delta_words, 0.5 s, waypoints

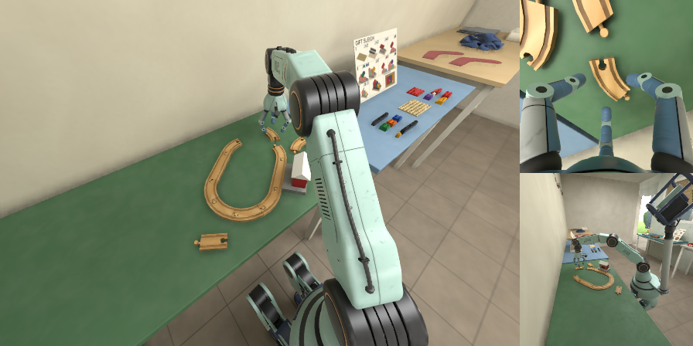R 59 457 654, 1 100 1, -87 0 50, 67, tips 0 -42 146, 36 21 147, -36 21 146. Base. Camera 504, 0 76 65, 100 0 0

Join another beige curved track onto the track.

R down 29 away 1 ccw 1 close 8t500504500i496497500m504498500 B500500500
